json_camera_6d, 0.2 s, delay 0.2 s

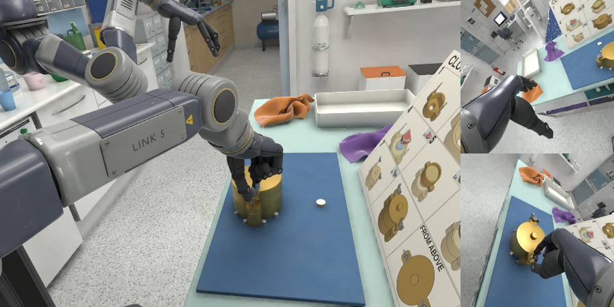R 38 63 599, 11 88 47, 54 -44 71, 9, tips 12 29 124, 16 64 125, 7 44 74, -10 40 66, -21 39 59. L -96 -253 849, 11 88 47, -99 13 -1, 96, tips 15 12 123, 21 -106 124, 4 -106 125, -13 -107 122, -28 -104 102. Base. Camera 433, -11 -87 -47
{"right": {"position": [0.038, 0.063, 0.599], "rotation": [-0.832, -0.179, 0.525, 0.545, -0.444, 0.711], "gripper": 0.009, "thumb": [0.012, 0.029, 0.124], "index": [0.016, 0.064, 0.125], "middle": [0.007, 0.044, 0.074], "ring": [-0.010, 0.040, 0.066], "little": [-0.021, 0.039, 0.059]}, "left": {"position": [-0.096, -0.253, 0.849], "rotation": [0.065, 0.467, -0.882, -0.992, 0.128, -0.006], "gripper": 0.096, "thumb": [0.015, 0.012, 0.123], "index": [0.021, -0.106, 0.124], "middle": [0.004, -0.106, 0.125], "ring": [-0.013, -0.107, 0.122], "little": [-0.028, -0.104, 0.102]}, "base": [0.000, 0.000, 0.000]}

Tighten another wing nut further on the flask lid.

{"right": {"position": [0.039, 0.063, 0.600], "rotation": [-0.327, -0.417, 0.848, 0.939, -0.242, 0.243], "gripper": 0.006, "thumb": [0.019, 0.032, 0.124], "index": [0.014, 0.062, 0.125], "middle": [0.007, 0.043, 0.074], "ring": [-0.010, 0.040, 0.066], "little": [-0.021, 0.039, 0.059]}, "left": {"position": [-0.096, -0.253, 0.849], "rotation": [0.065, 0.467, -0.882, -0.992, 0.128, -0.006], "gripper": 0.096, "thumb": [0.015, 0.012, 0.123], "index": [0.021, -0.106, 0.124], "middle": [0.004, -0.106, 0.125], "ring": [-0.013, -0.107, 0.122], "little": [-0.028, -0.104, 0.102]}, "base": [0.000, 0.000, 0.000]}
